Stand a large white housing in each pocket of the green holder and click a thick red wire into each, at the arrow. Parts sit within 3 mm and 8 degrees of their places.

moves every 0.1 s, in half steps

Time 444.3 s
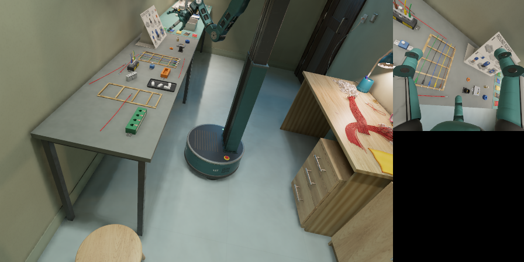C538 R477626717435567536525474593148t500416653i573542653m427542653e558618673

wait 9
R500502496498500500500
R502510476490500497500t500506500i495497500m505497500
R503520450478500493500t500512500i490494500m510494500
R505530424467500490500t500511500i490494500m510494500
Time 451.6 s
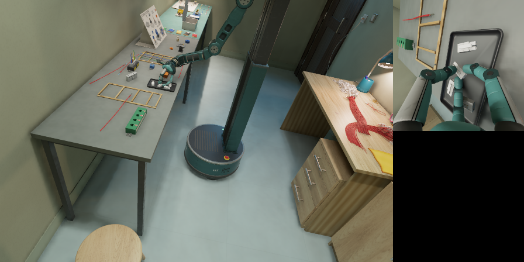C538 R473697616464570439536571560017t500486653i516509653m484509653e555634653

R500500500t500505500
Rt500505500i501500500
Rt500502499i497498499m503498499
Rt500504497i492496497m507496497
Rm508496497
Rt500506497i492496497m509495496
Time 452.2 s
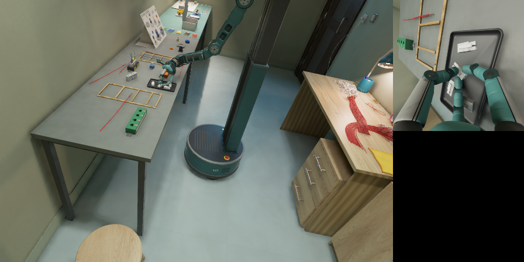C538 R473697616464570439536571560012t500493651i515509652m485509652e555634653

hold
Ri492496496
Rt500504498i492496496
Ri491496496
Ri492496496
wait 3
Ri491496496
Rt500503498i491497496m509496496
Ri491497496m509496496
R500496500t500503499i491497496m509496496
R500490500i491497496m509496496
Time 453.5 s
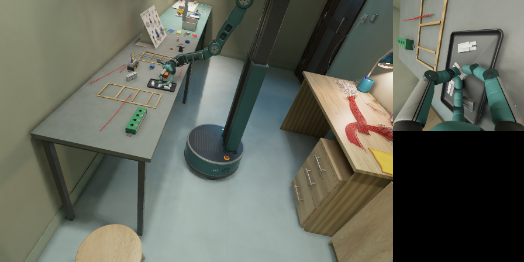C538 R473696616464570439536571560011t500493651i515509652m485509652e556634653

R500482500i491497496m509496496
R500472500i491497496m509496496
R500466500i490497496m509496496
R500462500i490497496m509496496
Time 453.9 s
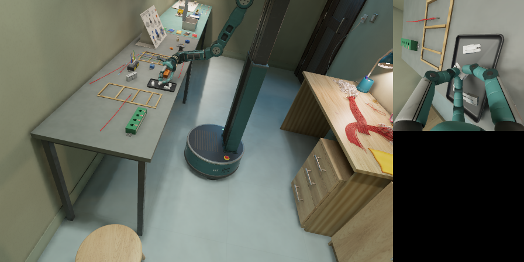C538 R473691616464571439536571560011t500494651i515509652m485509652e559635652

R500470500i490497496m509496496
R500484500t500501499i490498496m509496496
Ri490498496m509496496
Ri490498496m509496496
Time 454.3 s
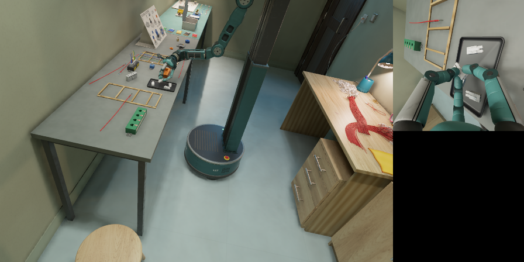C538 R473687616464571439536571560011t500493651i515509652m485509652e561636652

Ri490498496m509496496
R500500504506498504500i490498496m509497496
R501498512515494511500i490498496m509497496
R505496522527490520500i490498496m509497496
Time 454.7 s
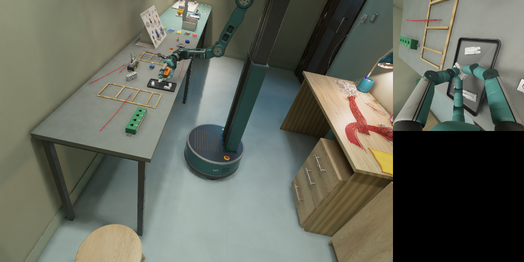C538 R473687618461573444530568567011t500494651i515509652m485509652e562636652

R508494533538488527500t500501500i490498496m510496496
R510494537544486529500i490498496m510497496
R508494539544484529500i490498496m509497496
R508494539544482529500i490498496m509497496
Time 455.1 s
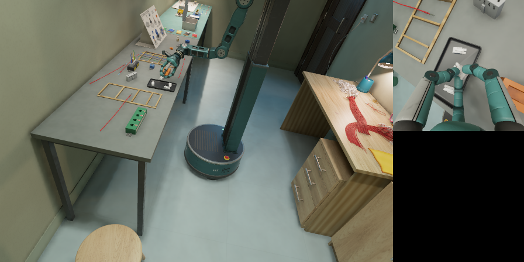C538 R474686625451578461512550586011t500493651i515509652m485509652e568637651

R508494539546480529500i489498496m510497496
R508496539546480529500i490498496m510497496
R508494539544480527500i490498496m510497496
R510494539544478525500i490498495m510497495
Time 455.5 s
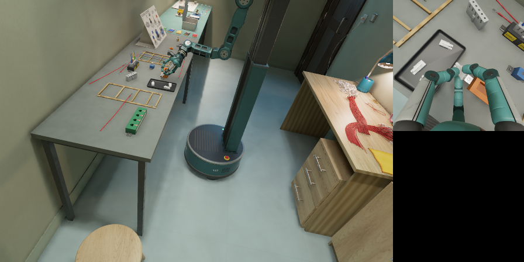C538 R476684636437576481488514598011t500493651i515509652m485509652e573638650

R507494541544476525500i490498495m510497495
R507496541544474525500i490498496m510497496
R507496543545474523500i490498496m510497496
R509496541545474519500i490498496m510497496
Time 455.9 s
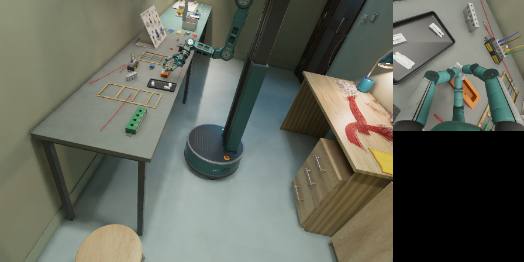C538 R477683644428569491471482594011t500493651i515509652m485509652e578638650

R509496543545472519500i490498496m510497496
R507496543545470517500i490498496m510497496
R507496545545470515500i490498496m510497496
R507494545545470513500i490498496m510497495
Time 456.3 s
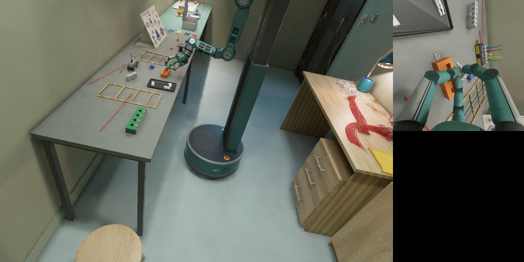C538 R479682655420560497456445570011t500493651i515509652m485509652e580638649

R507494545545468511500i490498496m510497495
R507494545546468509500i490498496m510497495
R507494545546468507500i490498496m510497496
R507494547546468505500i490498496m510497496
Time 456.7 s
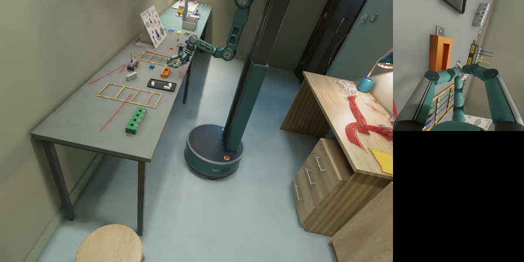C538 R481680665417556496446423535011t500493651i515509652m485509652e580639649

R507494549546468501500i490498496m510498496
R507494549546466499500i490498496m510497495
R507492547544466495500i490498496m510497495
R507492549545468493500i490498496m510498496
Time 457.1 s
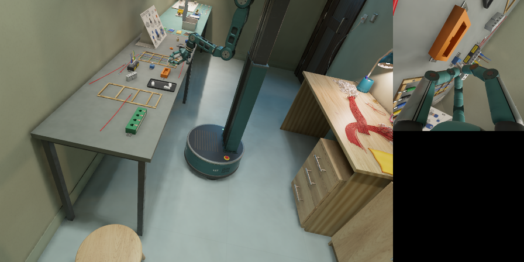C538 R482679674419558494442419498011t500493651i515509652m485508652e579638650

R505492548545468489500i490498496m510498496
R505492548545468487500i490498496m510498496
R507492551545470483500i490498496m510498496
R507492551543472479500i490498496m510498496
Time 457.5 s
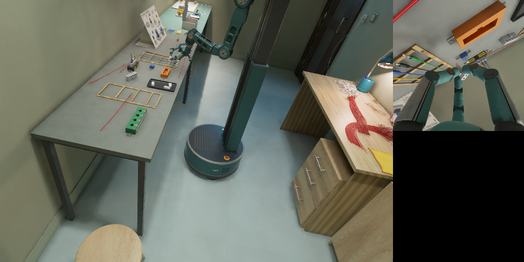C538 R484678686428569497440435454011t500493651i515509652m485509652e575638652

R507492551542472477500i490498496m510498496
R505490550542474473500i490498496m510498496
R505490550540476471500i490498496m510498496
R505490550540478467500i490498496m510498496
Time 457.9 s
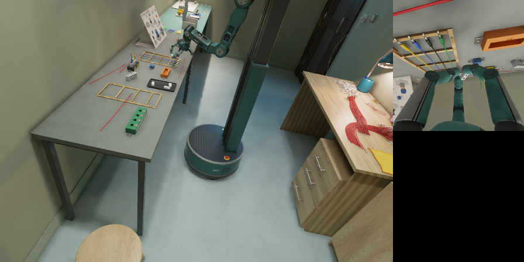C538 R486676698444582508441467426011t500493651i515509652m485509652e568637655

R507492553538480464500i490498496m510498496
R505492546534484466500i490498496m510498496
R504494534526488474500i490498496m510498496
R503496522515492483500i490498496m510498496
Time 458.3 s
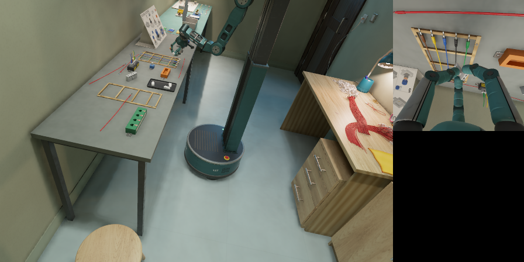C538 R487675707462590521446497416011t500493651i515509652m485509652e561635657

Ri490498496m510498496
R500500502502500498500i490498496m510498496
Ri490498496m510498496
Ri490498496m510498496
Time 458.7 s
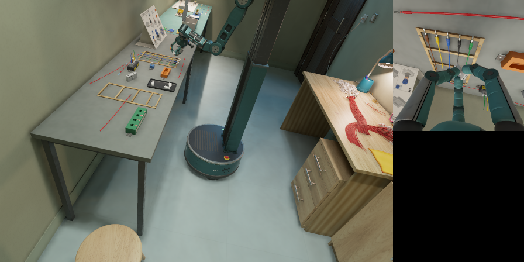C538 R488675708464590523447500415011t500493651i515509652m485509652e560635657

Ri490498496m510498496 B501500502
Ri490498496m510498496 B503500507
Ri490498496m510498496 B506500514
Ri490498496m510498496 B510500522
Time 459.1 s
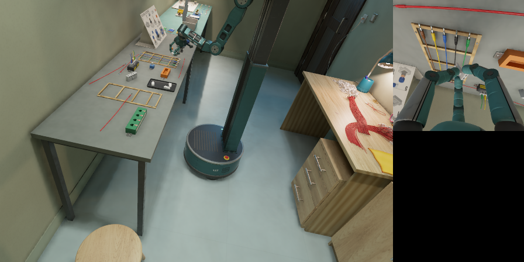C538 R484674705463590522449500414011t500493651i515509652m485509652e558635656

R498502498i490498496m510498496 B514500530
Ri490498496m510498496 B517501538
R496500498i490498496m510498496 B520501545
R498500498i490498496m510498496 B523501550
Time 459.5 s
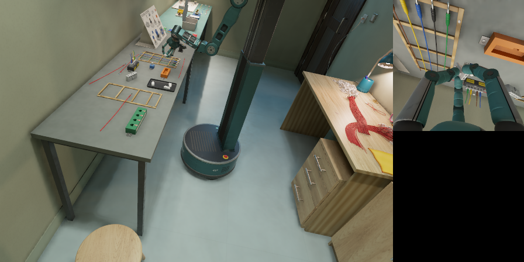C538 R472675692461590518458500409011t500493651i515509652m485509652e551635651

Ri490498496m510498496 B526501555
Ri490498496m510498496 B528502561
R498500498i490498496m510498496 B530502567
Ri490498496m510498496 B532502570
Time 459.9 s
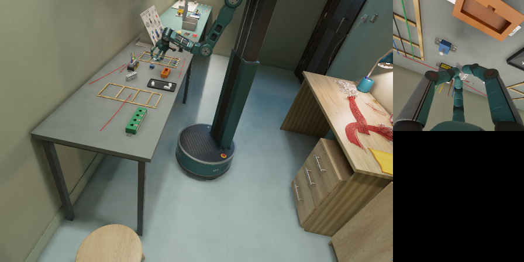C538 R452675662458590509478500402011t500493651i515509652m485509652e539635640

Ri490498496m510498496 B534502573
R500500498i490498496m510498496 B536503577
Ri490498496m510498496 B537503580
Ri490498496m510498496 B538503581
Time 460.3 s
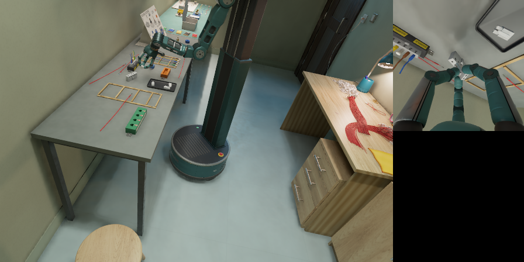C538 R437675624457590499502500400011t500493651i515509652m485509652e527635624

Ri490498496m510498496 B538503581
Ri490498496m510498496 B538503583
Ri490498496m510498496 B537503582
Ri490498496m510498496 B537503581
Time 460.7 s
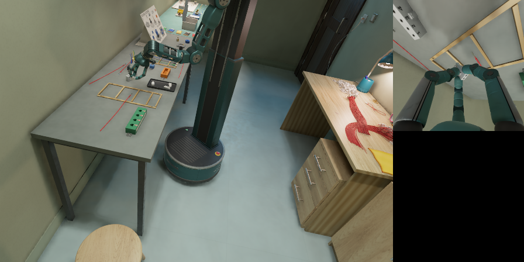C538 R432675582459590488527500404011t500493651i515509652m485509652e519635604

Ri490498496m510498496 B537503579
Ri490498496m510498496 B536503578
Ri490498496m510498496 B534503575
Ri490498496m510498496 B532503570
